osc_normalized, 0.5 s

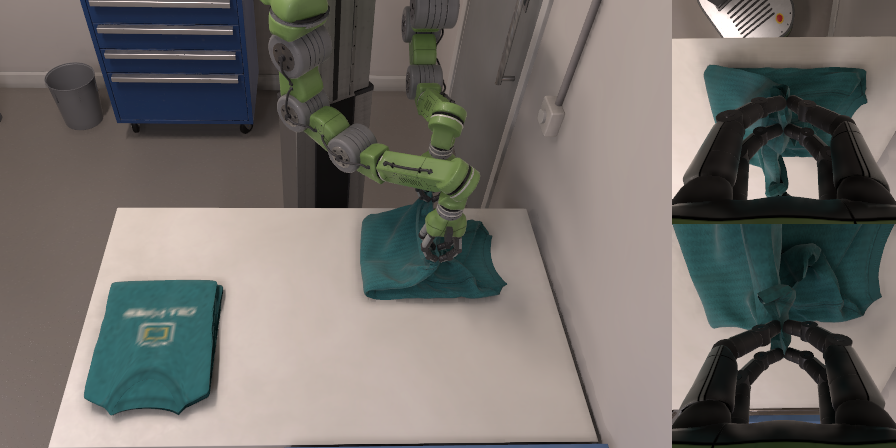R 528 -66 155, -1 -2 -100, 53 85 -2, 0, tips 18 -9 144, 18 6 144, -18 7 143, -18 -8 143. L 359 42 155, -1 -1 -100, 53 85 -2, 0, tips 19 9 145, 18 -5 143, -18 -8 144, -18 8 143. Base. Camera 1192 -809 1336, -55 36 -75, 52 85 3

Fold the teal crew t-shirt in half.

[0.117, 0.187, -0.164, -0.047, 0.028, 0.014, 1.00, 0.000, 0.000, 0.000, 0.000, 0.000, 0.000, 0.000, 0.000, 0.000, 0.000, 0.000, 0.000, 0.110, 0.180, -0.168, -0.050, 0.020, 0.016, 1.00, 0.000, 0.000, 0.000, 0.000, 0.000, 0.000, 0.000, 0.000, -0.007, 0.000, 0.000, 0.000, 0.000, 0.000, 0.000]
